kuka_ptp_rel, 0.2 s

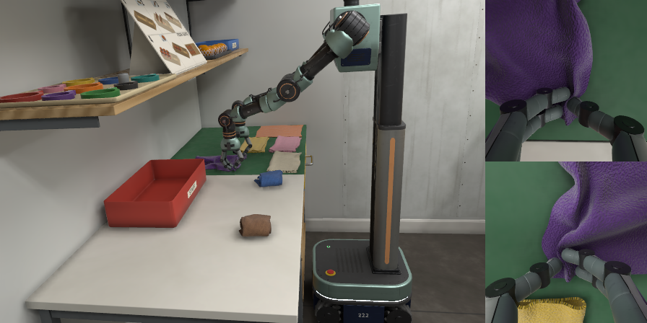R joints 37 -13 38 -8 -75 5, 578 -96 17, 1 5 -100, 100 9 1, 7, tips 0 -13 141, 12 3 144, -12 18 145. L joints 43 -12 27 -5 -70 8, 588 91 15, 0 -7 -100, -100 3 0, 0, tips 0 9 140, 12 -4 143, -12 -11 142. Torso joints 823. Base. Camera 222 1783 630, 17 -93 -32, -98 -16 -7

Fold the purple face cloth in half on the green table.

R: GRIP(0.0)
R: SET_thumb({thumb_x 0.0, thumb_y 4.0, thumb_z -1.0})
R: SET_index({index_x 0.0, index_y -3.5, index_z -1.2})
R: SET_middle({middle_x 0.0, middle_y -5.0, middle_z -1.7})
L: PTP_REL {A1 0.94, A2 0.05, A3 -2.12, A4 0.15, A5 1.21, A6 0.16}
L: SET_thumb({thumb_x 0.0, thumb_y -1.4, thumb_z 1.2})
L: SET_index({index_x 0.0, index_y 1.6, index_z 0.0})
L: SET_middle({middle_x 0.0, middle_y 1.0, middle_z 1.0})
